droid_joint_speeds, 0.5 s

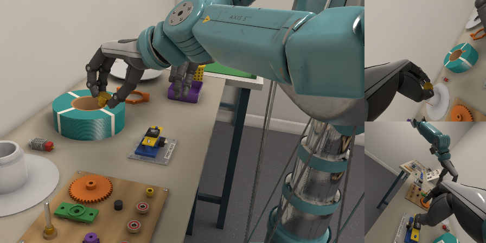R joints 36 42 -66 115 52 -35 -2, 370 -25 150, 8 31 -95, 42 85 32, 22, tips 15 21 124, 15 73 125, 6 44 74. L joints 59 47 -80 109 20 -37 42, 519 121 198, 36 -10 -93, -71 62 -34, 18, tips 14 -29 125, 21 -63 125, 4 -63 125. Torso joints 417. Base. Camera 443 686 450, -10 -88 -46, -99 7 9

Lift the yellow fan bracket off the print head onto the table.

[0.36, -0.36, -0.06, -0.06, -0.37, -0.76, -0.11, 0.77, 0.000, 0.000, 0.000, 0.000, 0.000, 0.000, 0.000, 0.000, 0.000, 0.00, 0.00, 0.00, 0.00, 0.00, 0.00, 0.00, 0.97, 0.000, 0.000, 0.000, 0.000, 0.000, 0.000, 0.000, 0.000, 0.000, 0.001, 0.000, 0.000, 0.000]
